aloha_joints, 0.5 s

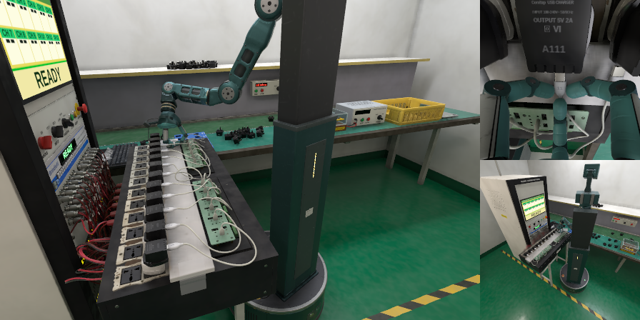R joints -42 22 76 41 -98 100, 332 326 132, -8 -5 -100, 64 -77 -1, 15, tips 0 -17 136, 15 9 136, -10 6 133. Torso joints 791. Base. Camera -684 745 540, 72 -56 -41, -62 -79 -2
[-0.732, 0.377, 1.327, 0.722, -1.714, 1.746, 0.10, 0.000, -0.017, 0.136, 0.015, 0.009, 0.136, -0.010, 0.006, 0.133, 0.791, 0.000, 0.000, 0.000]

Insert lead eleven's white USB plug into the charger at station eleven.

[-0.731, 0.369, 1.359, 0.724, -1.721, 1.758, 0.00, 0.000, -0.015, 0.135, 0.011, 0.007, 0.134, -0.009, 0.005, 0.134, 0.791, 0.000, 0.000, 0.000]
